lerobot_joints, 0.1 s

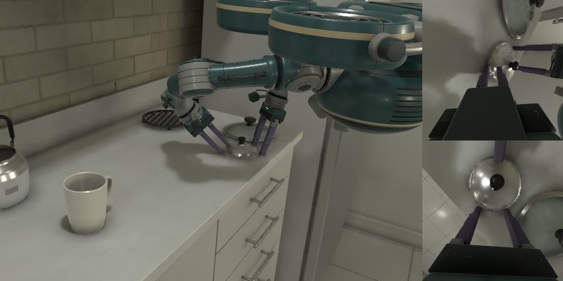R joints 74 -15 -93 70 -103 71 -6, 272 166 14, -1 26 -97, 100 4 0, 55. L joints 47 83 -73 88 134 -67 -14, 269 285 24, 3 -69 -72, 3 -72 69, 19. Torso joints 599. Camera -850 676 523, 88 -28 -38, -28 -96 6
{"right_j1.pos": 74.4, "right_j2.pos": -15.5, "right_j3.pos": -93.3, "right_j4.pos": 69.8, "right_j5.pos": -102.7, "right_j6.pos": 70.9, "right_j7.pos": -6.2, "right_grip.pos": 69, "left_j1.pos": 46.6, "left_j2.pos": 83.0, "left_j3.pos": -72.8, "left_j4.pos": 87.6, "left_j5.pos": 134.3, "left_j6.pos": -67.0, "left_j7.pos": -14.4, "left_grip.pos": 23, "t1.pos": 598.6}

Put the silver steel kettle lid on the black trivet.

{"right_j1.pos": 74.4, "right_j2.pos": -16.1, "right_j3.pos": -93.3, "right_j4.pos": 68.8, "right_j5.pos": -102.6, "right_j6.pos": 70.8, "right_j7.pos": -6.5, "right_grip.pos": 69, "left_j1.pos": 46.3, "left_j2.pos": 83.0, "left_j3.pos": -72.8, "left_j4.pos": 89.3, "left_j5.pos": 134.4, "left_j6.pos": -65.8, "left_j7.pos": -13.5, "left_grip.pos": 23, "t1.pos": 598.6}
